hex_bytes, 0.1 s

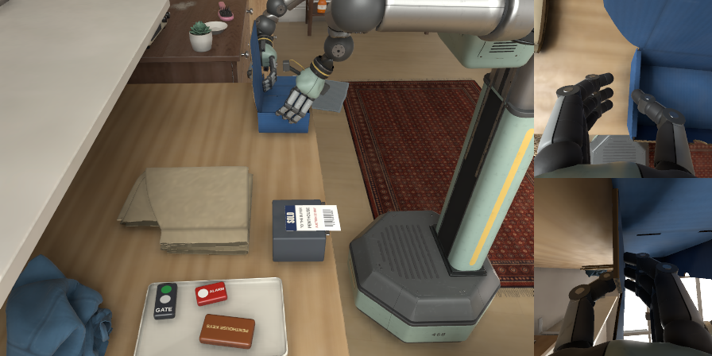R -26 667 1306, -4 54 -84, 100 1 -4, 0, tips 0 -8 142, 23 8 145, 0 7 145, -23 6 145. L 47 631 1070, -56 82 3, 4 -1 100, 26, tips 0 22 145, 23 -22 147, 0 -22 146, -23 -22 147. Base. Camera 721, -1 64 77, 100 1 0

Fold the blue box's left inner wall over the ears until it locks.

800800800800800800FFF800800800800800800800800800800800800800800800800800800C55800800800800800800800800800800800800800800800
